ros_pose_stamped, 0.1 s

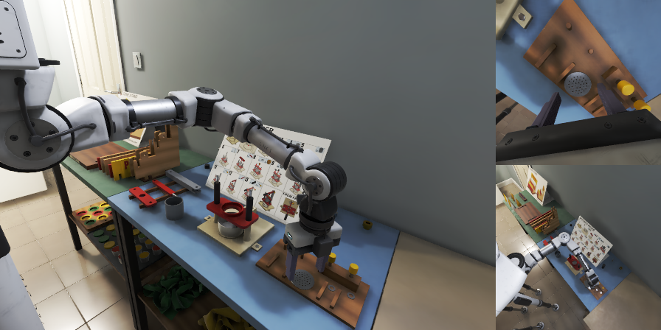R 488 -434 46, 0 0 -100, 71 -71 0, 69. Base. Camera 66 -458 456, 85 37 -38, 42 -91 6
pose: {position: {x: 0.4881, y: -0.4338, z: 0.0460}, orientation: {x: 0.924, y: 0.382, z: -0.001, w: 0.001}}
gripper: {position: 0.0687}
base: {forward: 0.0000, left: 0.0000, turn_left: 0.000}

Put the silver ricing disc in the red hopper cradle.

pose: {position: {x: 0.4886, y: -0.4330, z: 0.0430}, orientation: {x: 0.924, y: 0.382, z: -0.002, w: 0.002}}
